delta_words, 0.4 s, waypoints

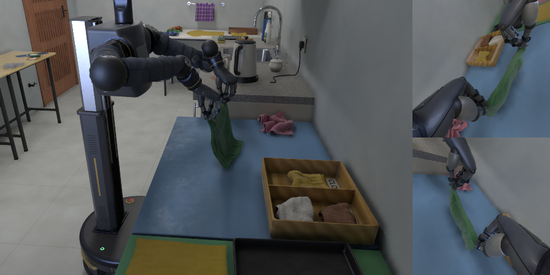R 15 464 1152, 1 100 0, 95 -1 31, 0, tips 14 41 125, 18 49 125, 3 51 126, -12 47 121, -28 49 109. L 84 466 1343, 0 100 0, -71 0 70, 0, tips 13 -37 125, 19 -52 126, 4 -51 126, -13 -47 122, -28 -49 109. Base. Camera 670, 1 43 90, 100 -2 0

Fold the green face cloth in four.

R left 6 up 35 cw 2 open 1t503524490i502487495m502492497r500500500l500500500 L left 23 up 37 away 6 ccw 3t504474489i501515494m501507496r500499500l500500500 B500500500
